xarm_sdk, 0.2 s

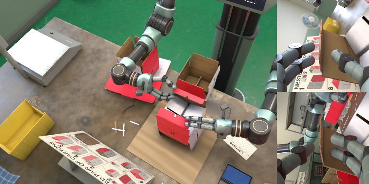R 487 -58 267, -20 98 -6, 37 2 -93, 24, tips 0 -21 145, 12 20 146, -12 20 147. L 572 64 269, 32 -94 -11, -37 -1 -93, 24, tips 0 21 145, 12 -20 147, -12 -20 146. Base. Camera 943 203 1151, -37 -36 -85, -55 83 -12
right.set_servo_cartesian([486.6, -57.5, 267.2, -93.7, -21.6, 12.7])
right.set_gripper_position(161)
right.move_thumb(0.0, -21.1, 144.9)
right.move_index(11.5, 19.7, 146.2)
right.move_middle(-11.5, 20.1, 146.6)
left.set_servo_cartesian([572.4, 64.0, 268.6, -97.0, -20.7, -158.7])
left.set_gripper_position(160)
left.move_thumb(0.0, 21.2, 145.5)
left.move_index(11.5, -19.7, 146.8)
left.move_middle(-11.5, -19.5, 146.4)
base.move(0.0, 0.0, 0.0)

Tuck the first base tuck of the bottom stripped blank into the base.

right.set_servo_cartesian([490.9, -79.5, 268.2, -93.8, -21.7, 12.7])
right.move_thumb(0.0, -20.9, 145.1)
right.move_index(11.5, 19.8, 146.2)
right.move_middle(-11.5, 20.5, 146.2)
left.set_servo_cartesian([565.6, 85.0, 270.6, -97.1, -20.7, -158.7])
left.set_gripper_position(161)
left.move_thumb(0.0, 20.6, 145.4)
left.move_index(11.5, -20.4, 146.8)
left.move_middle(-11.5, -20.0, 146.3)
